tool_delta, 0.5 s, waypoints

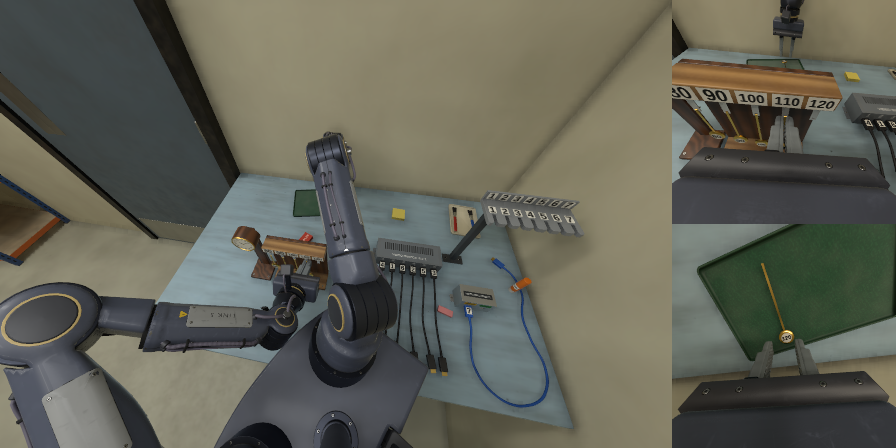R -11 696 731, 0 100 2, -98 -1 21, 31. L -86 602 302, 16 47 87, 98 0 -18, 2. Base. Head -53 53. Camera 740, 0 80 60, 100 0 0

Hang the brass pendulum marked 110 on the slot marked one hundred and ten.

R499504520500500499500 L500500502500500500514 E500500
